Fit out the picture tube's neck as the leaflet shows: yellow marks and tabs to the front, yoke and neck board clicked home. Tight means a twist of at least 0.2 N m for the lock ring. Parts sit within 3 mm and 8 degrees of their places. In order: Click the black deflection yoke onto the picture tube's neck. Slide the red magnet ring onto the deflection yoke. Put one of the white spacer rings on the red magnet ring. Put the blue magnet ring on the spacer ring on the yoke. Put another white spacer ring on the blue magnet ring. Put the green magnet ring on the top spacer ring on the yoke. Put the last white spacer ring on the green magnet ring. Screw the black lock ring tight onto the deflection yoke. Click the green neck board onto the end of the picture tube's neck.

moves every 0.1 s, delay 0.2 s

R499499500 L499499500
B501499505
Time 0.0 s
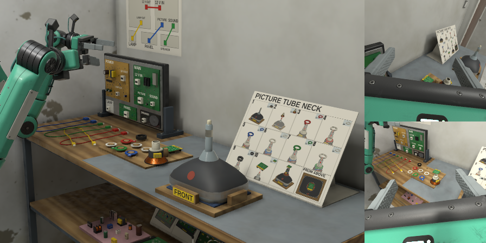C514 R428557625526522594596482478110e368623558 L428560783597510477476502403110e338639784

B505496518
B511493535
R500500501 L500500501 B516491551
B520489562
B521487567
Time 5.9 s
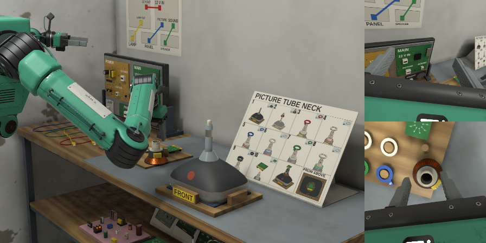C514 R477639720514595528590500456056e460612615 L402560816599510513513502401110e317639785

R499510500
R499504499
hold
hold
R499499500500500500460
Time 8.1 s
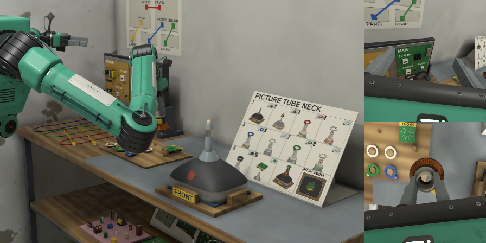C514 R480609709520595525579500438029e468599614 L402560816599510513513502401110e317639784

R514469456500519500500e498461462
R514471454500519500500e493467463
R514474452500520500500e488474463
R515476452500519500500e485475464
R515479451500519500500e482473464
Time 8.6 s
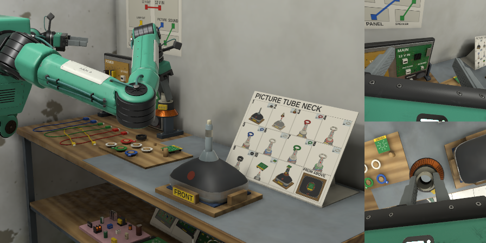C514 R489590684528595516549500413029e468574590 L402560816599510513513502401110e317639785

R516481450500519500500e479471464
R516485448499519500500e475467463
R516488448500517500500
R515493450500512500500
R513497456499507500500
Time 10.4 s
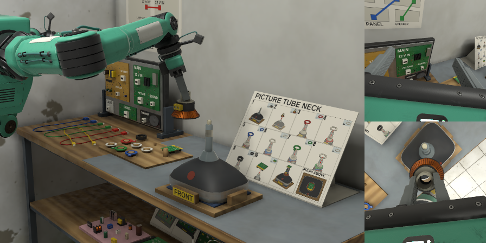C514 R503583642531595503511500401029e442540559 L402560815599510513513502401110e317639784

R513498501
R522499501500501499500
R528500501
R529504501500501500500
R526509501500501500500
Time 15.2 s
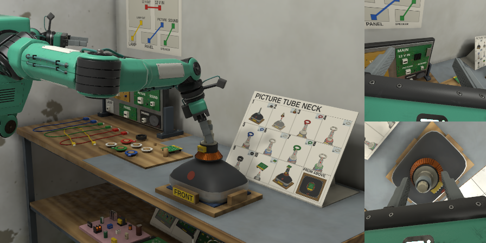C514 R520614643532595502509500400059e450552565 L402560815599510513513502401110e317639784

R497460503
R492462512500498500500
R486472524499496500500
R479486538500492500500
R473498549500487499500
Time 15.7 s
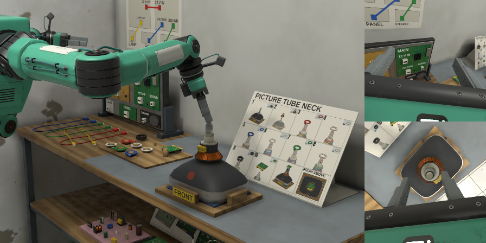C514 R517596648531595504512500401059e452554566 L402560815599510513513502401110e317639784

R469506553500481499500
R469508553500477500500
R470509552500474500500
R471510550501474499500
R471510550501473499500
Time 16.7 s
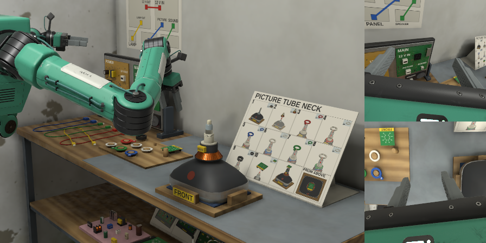C514 R490604697520594526579501438059e468581594 L402560816599510513513502401110e317639784

R471509548501474499500
R471509548501474499500
R471509548501474500500
R471509548501474500500
R471510547501474500500
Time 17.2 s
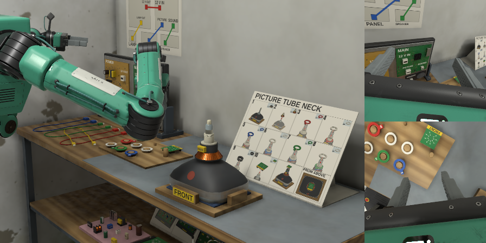C514 R474610726504594533599501487059e473593621 L402560816599510513513502401110e317639784

R471511547501473500500
R472512547501473500500
R472515546501474499500
R472519546501474499500
R472523545501475500500
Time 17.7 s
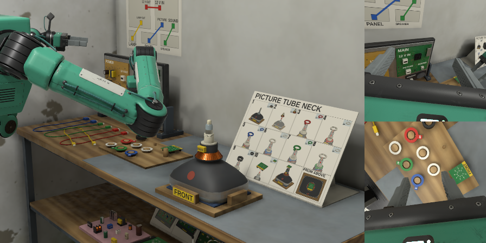C514 R459617751487594532594501535059e473597646 L402560816599510513513502401110e317639784

R474529544501478500500
R476536541500483500500
R480539533501489500500
R485538523501493500500
R492531512
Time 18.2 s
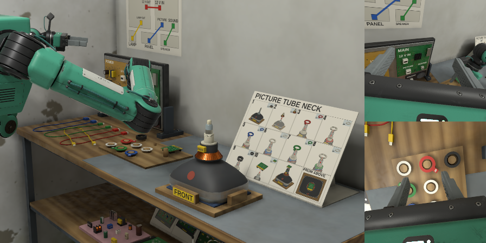C514 R447631772477594526576501565059e468599665 L402560816599510513513502401110e317639784

R496521506
R498511502
hold
hold
hold
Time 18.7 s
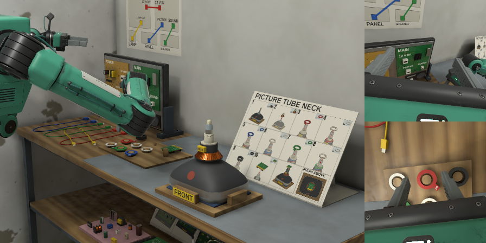C514 R443643777476594526574501568059e463604671 L402560816599510513513502401110e317639784

hold
hold
R501500498
R502500497
R501499498
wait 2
R499508498500500499500
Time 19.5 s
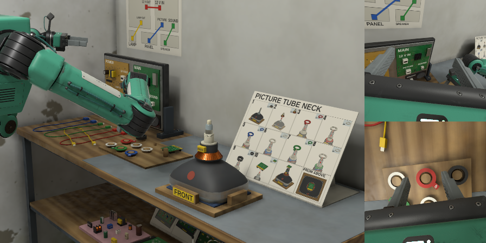C514 R444644777476593526574501567059e463604670 L402560816599510513513502401110e317639784

R498517498499500499500
R498523498
R498523499e492511500
R499519498
R499512499
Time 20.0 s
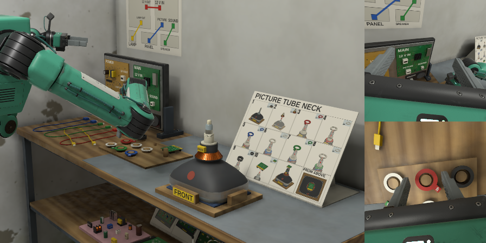C514 R443651777476594525574501568059e462606670 L402560816599510513513502401110e317639784

hold
R499501499
hold
R500499499500500499460
R500499499500500499460
R499499499500500500460
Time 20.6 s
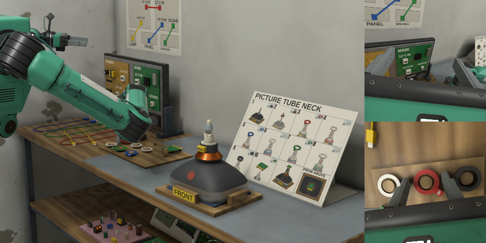C514 R443656776477594525574501567059e460609670 L402560816599510513513502401110e317639784

R499499499500500500490
R500499499500500500490
R500499499500500500490
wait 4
R499494499
R499488499
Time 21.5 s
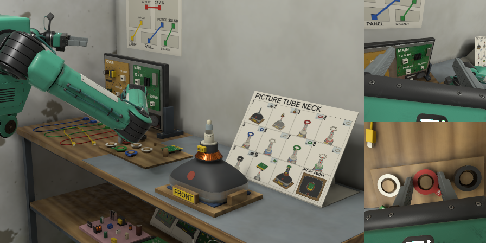C514 R443656776477594525574500567046e460609670 L402560816599510513513502401110e317639784

R500478499
R500469499500501500500
R501456498500504500500
R502446496500507500500
R505439490500512500500
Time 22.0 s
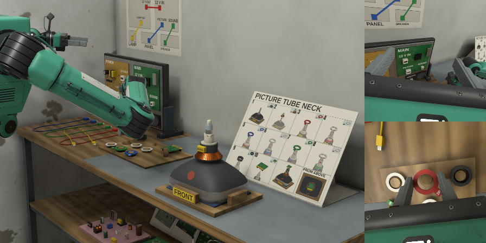C514 R443643776478594525575500566046e463604670 L402560816599510513513502401110e317639784

R509439483500517501500e513484492
R515444475500522501500
R519451468500525500500
R523459461500527500500
R526465456500527500500
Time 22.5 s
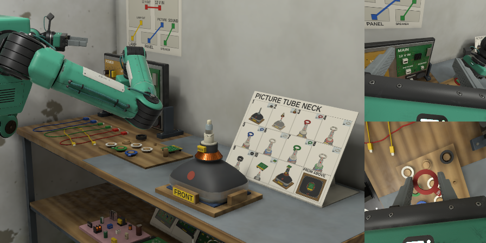C514 R450613767487594531593500538046e470595664 L402560816599510513513502401110e317639785

R528472452500527501500
R529477450500527501500
R529484449499527500500e505496457
R530487448499527500500e502497456
R531490447499527500500e504485449
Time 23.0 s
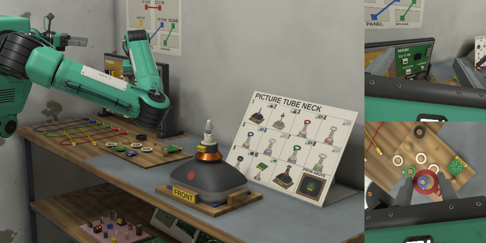C514 R463600745502594534600500494046e475591647 L402560816599510513513502401110e317639785

R531492446499527500500e504477446
R531492446500527500500
R530493447500527500500
R530493447500527500500
R530493446500527500500
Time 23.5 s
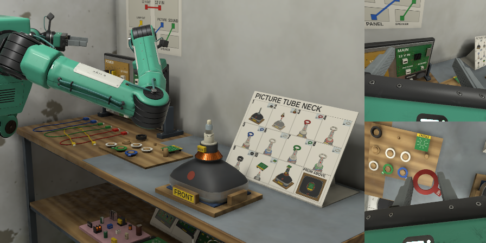C514 R481595715519594528583500444046e476583616 L402560816599510513513502401110e317639785

R529493447499527500500
R530492446499527500500
R530493447500527500500
R530494446500527500500
R530496445499526500500
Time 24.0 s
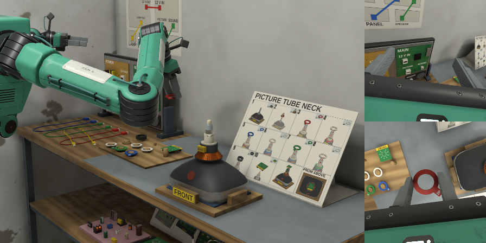C514 R495592690529594517550500414046e471577597 L402560816599510513513502401110e317639785

R531497443499525500500
R531500443500521500500
R530503444500517499500
R527506449500511499500
R523508457500506499500
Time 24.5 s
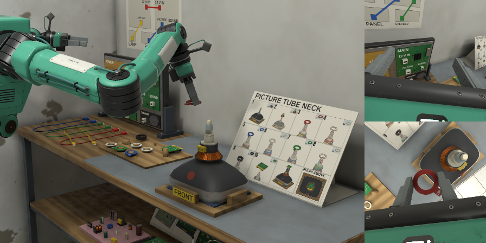C514 R512591661533594503509500400046e461566578 L402560816599510513513502401110e317639785

R517508468499503500500
R510506480
R504503491
R500500497
hold
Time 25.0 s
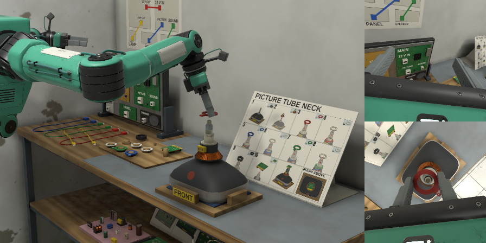C514 R522595643534594500501499400046e453555567 L402560815599510513513502401110e317639785

hold
hold
hold
R498499501
R497499502
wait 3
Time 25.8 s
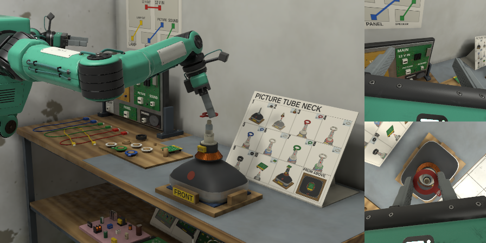C514 R522596643534594499501499400046e452554566 L402560815599510513513502401110e317639785

R497503499
R496509499501501500500
R497515499
R498519500
R498521500
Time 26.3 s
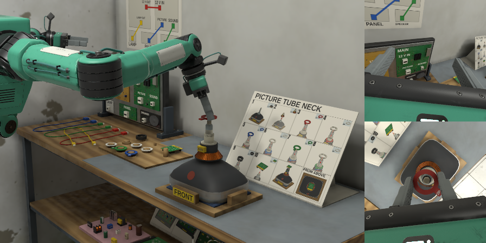C514 R521598643534594500500500400046e452553566 L402560815599510513513502401110e317639785

R498520500
R498515500
R499510500
R499507500
R499506500
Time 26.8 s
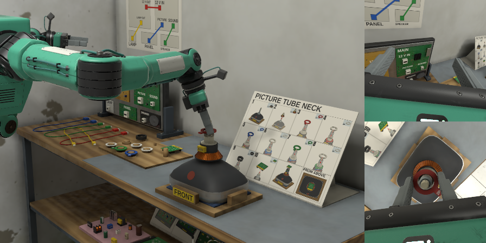C514 R521609643534594500500500400046e451554565 L402560815599510513513502401110e317639785

R498506500
R498505500
R498505501
R498506501
R498506500
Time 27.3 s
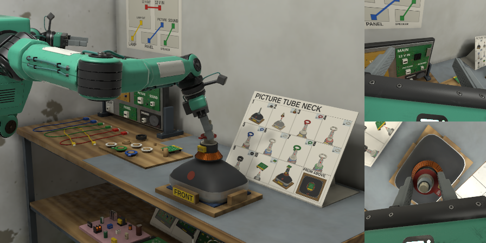C514 R522612643534594500500500400046e451554565 L402560815599510513513502401110e317639785

R498505500
R498503500
hold
hold
hold
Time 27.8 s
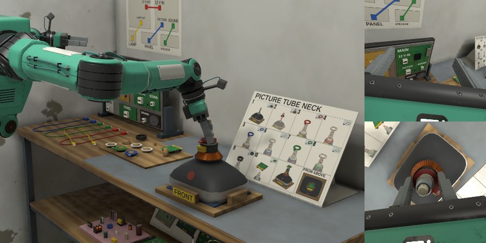C514 R522615643534594500500500400046e451554566 L402560815599510513513502401110e317639785

R498498501500500500510
hold
hold
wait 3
R499491500
R499481500
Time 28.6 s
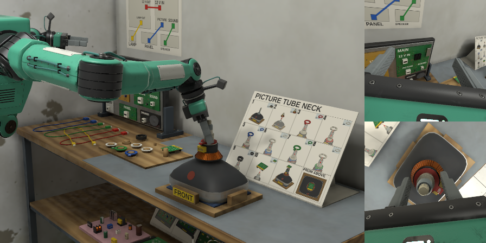C514 R521615643534594500500500400056e451555566 L402560815599510513513502401110e317639785

R498468500
R497461501
R492462508500499499500
R486470518500498499500
R476485530500495500500
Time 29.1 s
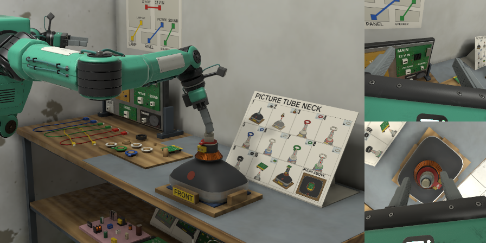C514 R521604643534594500500500400056e451553565 L402560815599510513513502401110e317639785

R470498538500493500500
R467507543500491500500
R466511545500489500500
R466513546500487500500
R467514546500486500500
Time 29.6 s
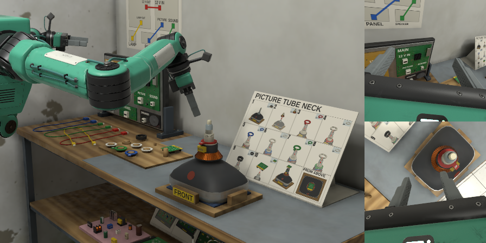C514 R509598659534594503509500400056e457561571 L402560816599510513513502401110e317639785

R470513547500487500500
R471512547500487500500
R472513548500487500500
R473513549500487500500
R475513550500486500500
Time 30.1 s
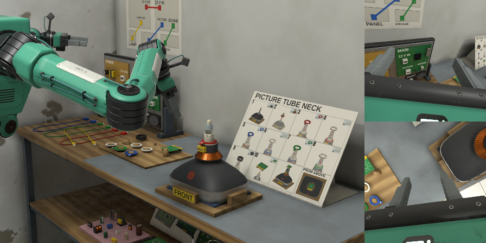C514 R492606685532594512535500406056e467581592 L402560816599510513513502401110e317639785

R477512550500486500500
R478513551501487500500
R480513552501487500500
R482514551500487500500
R484515551500487500500
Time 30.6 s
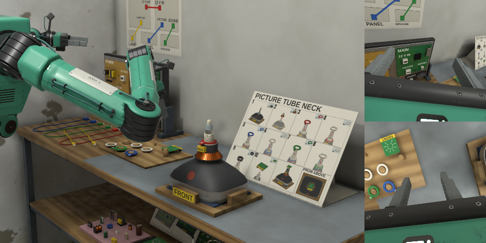C514 R481613709529594518555500416056e471591612 L402560816599510513513502401110e317639785

R484520549501487500500
R485525546501487500500
R486533541501488500500
R488538535500491500500
R490541527500494500500
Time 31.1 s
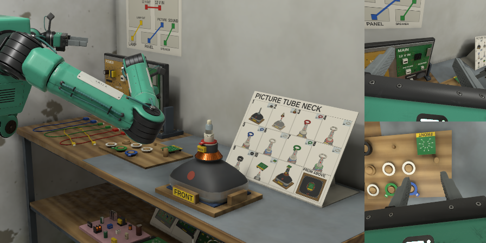C514 R472625738523594525574500433056e471601638 L402560816599510513513502401110e317639785

R492539519501496499500
R494532511
R497522505
R499511502
R499504500
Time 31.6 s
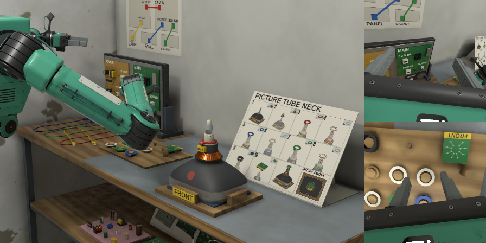C514 R468643749521594527580499440056e467607643 L402560816599510513513502401110e317639785

hold
hold
hold
R500499499
R501499498
hold
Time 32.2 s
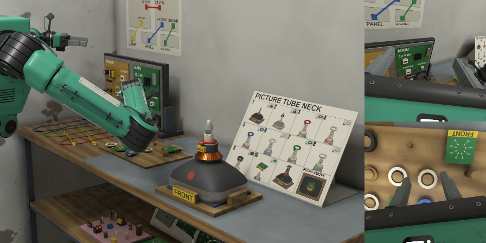C514 R467646750521594527580500440056e466609644 L402560816599510513513502401110e317639785

R501499498
R500499499
hold
hold
R499507499
R498514498
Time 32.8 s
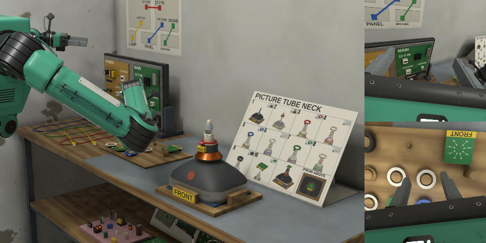C514 R468646750521594527580500440056e466609643 L402560816599510513513502401110e317639785

R498519498
R499519499
R500515499
R499509499
R499505499
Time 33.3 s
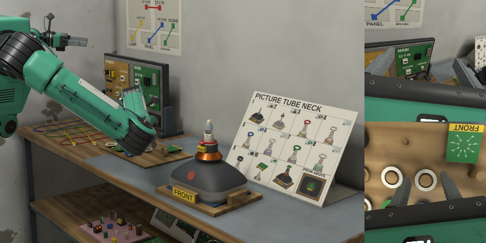C514 R468654749521594527580500439056e464612642 L402560816599510513513502401110e317639785

hold
hold
R500499499500500501460
R500499499500500501460
R500499499500500500460
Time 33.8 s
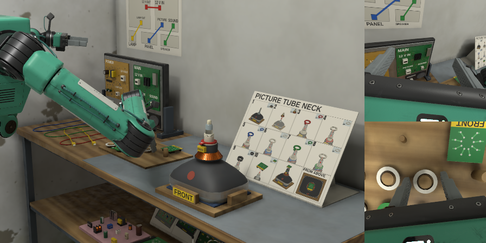C514 R468656749521594527580500440056e464612642 L402560816599510513513502401110e317639785

R499498500500500499490
R499498500500500500490
R499499499500500500490
hold
hold
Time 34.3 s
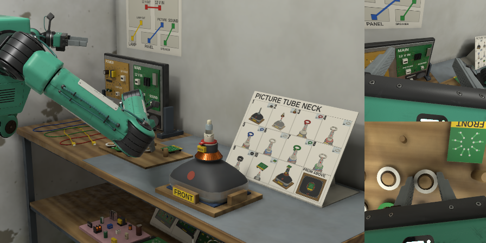C514 R468656749521594527580500440043e464612642 L402560816599510513513502401110e317639785

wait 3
R500494500
R500487500
R500476499
R499466499500501500500
R500455498500502500500
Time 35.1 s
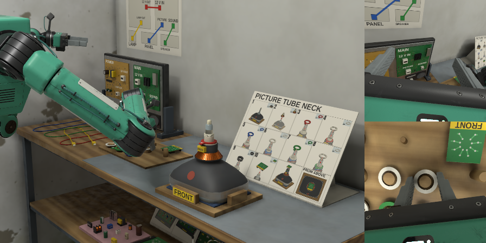C514 R468654749521594527580500440042e464611642 L402560816599510513513502401110e317639785

R501447496500503500500
R505443491500505500500
R507445485500507500500
R510449477500508500500
R514454471500509500500
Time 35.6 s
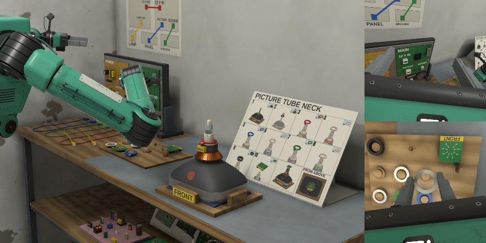C514 R469630747522594526577500436042e469603644 L402560816599510513513502401110e317639785

R517459464499510500500e514471477
R520463459499510501500e514466468
R522469455500509501500e509471461
R523475453500509500500e505473457
R524479451499510500500e502472454
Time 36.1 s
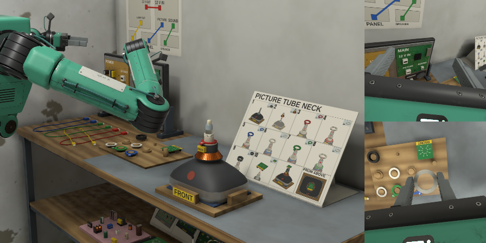C514 R477607732526594522565500424042e476590634 L402560816599510513513502401110e317639784

R524482450499510500500e498474453
R524486450500509500500
R525488449500509500500
R526490448500510500500
R526491448500510500500
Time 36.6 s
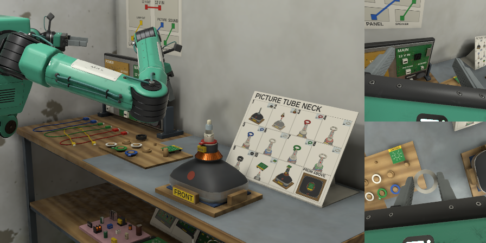C514 R490597707529594518552500414042e476577610 L402560816599510513513502401110e317639785

R525492448500510500500
R525493448499510500500
R524495449499509500500
R525497448500509500500
R525499448500508499500
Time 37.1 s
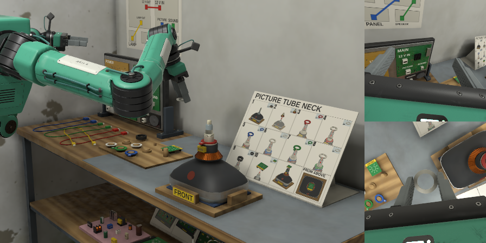C514 R503593680532594512536500407042e467568586 L402560815599510513513502401110e317639785

R524501449500506499500
R523504453499504500500
R520507458499503500500
R514508469
R509507479
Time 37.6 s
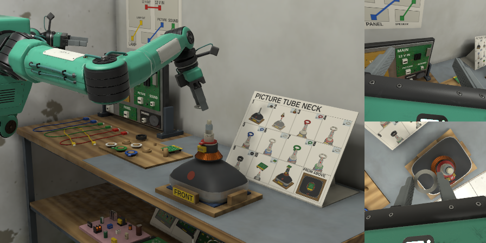C514 R517593653533594508524500403043e454555568 L402560815599510513513502401110e317639785

R504503489
hold
hold
hold
hold
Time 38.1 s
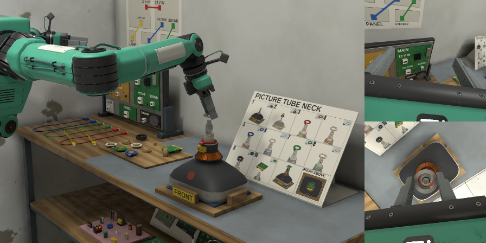C514 R522596643533594507522499403042e449550564 L402560815599510513513502401110e317639785

hold
R497499501
R497499502
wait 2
R498498500
hold
R498502499501500500500
R497507499
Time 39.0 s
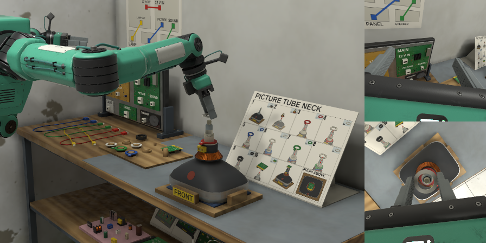C514 R522596643533594507522499403042e449550564 L402560815599510513513502401110e317639785

R497514499
R498519500
R498521500
R498519500
R498515500
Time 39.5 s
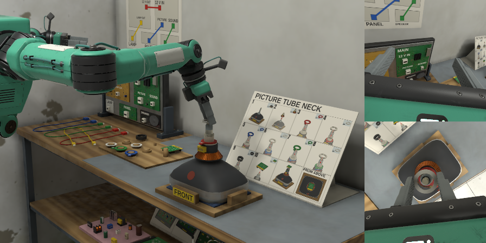C514 R521602643533594508522500403042e449550563 L402560815599510513513502401110e317639785

R498511500
R499508500
R499506500
R499506501
R498506500
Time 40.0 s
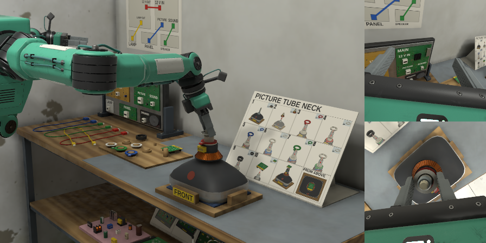C514 R521610643533594508522500403042e449550563 L402560815599510513513502401110e317639785

R498506500
R498505500
hold
R498500500
hold
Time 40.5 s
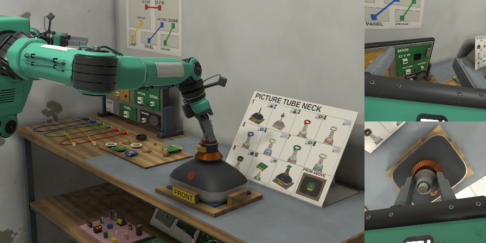C514 R521614643533594508522500403042e449551563 L402560815599510513513502401110e317639785

hold
R498499500500500500516
hold
R499498500
hold
hold
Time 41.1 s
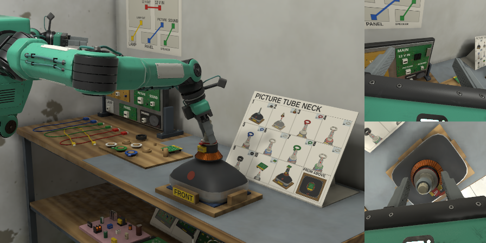C514 R521614643533594508522500403059e449551563 L402560815599510513513502401110e317639785

hold
R498491500
R498481500
R498469501
R497463502
R491465508
